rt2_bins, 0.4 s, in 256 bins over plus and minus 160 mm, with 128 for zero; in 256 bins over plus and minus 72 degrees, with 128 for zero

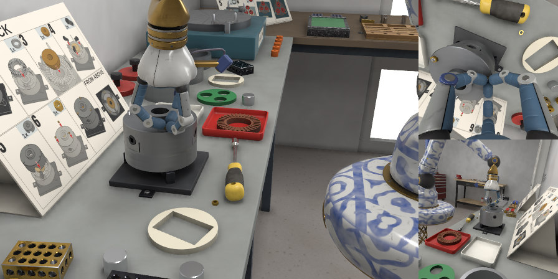R 501 56 114, 8 -11 -99, 14 99 -10, 5, tips 0 -11 133, 9 5 133, -9 5 133. Base. Camera 264 733 426, 21 -88 -42, -97 -24 0

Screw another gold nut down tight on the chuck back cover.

0 128 128 128 137 122 43 255 128 130 128 126 128 127 129 128 127 128 128 128
